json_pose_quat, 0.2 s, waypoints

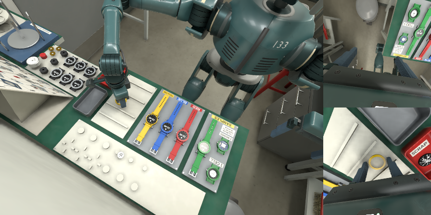R 430 -350 7, -1 0 -100, -55 -84 1, 54. L 343 232 179, 0 0 -100, 0 -100 0, 110. Base. Camera 676 -68 622, -44 -17 -88, -51 85 9
{"right": {"position": [0.430, -0.350, 0.007], "rotation": [0.004, 0.959, -0.285, -0.004], "gripper": 0.054}, "left": {"position": [0.343, 0.232, 0.179], "rotation": [0.000, -1.000, 0.000, 0.000], "gripper": 0.110}, "base": [0.000, 0.000, 0.000]}

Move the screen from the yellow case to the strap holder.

{"right": {"position": [0.431, -0.347, 0.027], "rotation": [0.004, 0.958, -0.285, -0.004], "gripper": 0.044}}
